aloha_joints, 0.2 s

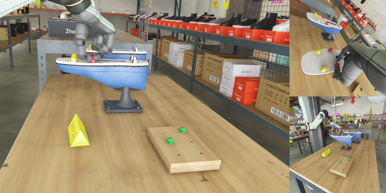R joints -57 -3 120 28 -91 -44, 211 394 158, 0 0 -100, -30 95 0, 3, tips 22 40 128, 27 70 130, 8 53 76, -14 50 68. Torso joints 721. Base. Camera 932 64 297, -77 56 -29, 57 82 6
[-0.990, -0.050, 2.091, 0.481, -1.594, -0.762, 0.02, 0.022, 0.040, 0.128, 0.027, 0.070, 0.130, 0.008, 0.053, 0.076, -0.014, 0.050, 0.068, 0.721, 0.000, 0.000, 0.000]

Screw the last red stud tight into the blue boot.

[-0.980, -0.032, 2.076, 0.509, -1.627, -0.814, 0.03, 0.022, 0.039, 0.128, 0.028, 0.072, 0.130, 0.008, 0.054, 0.076, -0.014, 0.050, 0.068, 0.721, 0.000, 0.000, 0.000]
